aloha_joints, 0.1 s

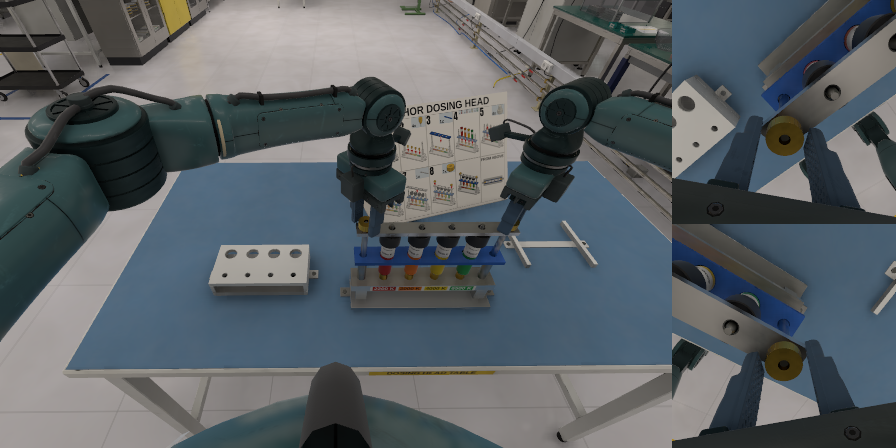R joints 84 53 -85 87 86 -89 170, 513 -310 224, 1 0 -100, 69 -72 0, 35. L joints 90 0 -96 64 93 -85 -170, 510 -53 223, 0 -1 -100, -80 -59 0, 35. Torso joints 481. Base. Head 0 45. Camera 111 0 612, 71 0 -70, 0 -100 0
[1.579, -0.002, -1.672, 1.117, 1.622, -1.475, -2.960, 0.32, 1.460, 0.919, -1.486, 1.522, 1.502, -1.559, 2.974, 0.32, 0.481, 0.000, 0.000, 0.000, -0.001, 0.778]

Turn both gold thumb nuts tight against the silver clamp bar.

[1.579, -0.002, -1.672, 1.117, 1.621, -1.476, -2.925, 0.38, 1.460, 0.919, -1.485, 1.522, 1.502, -1.559, 2.938, 0.38, 0.481, 0.000, 0.000, 0.000, -0.001, 0.778]
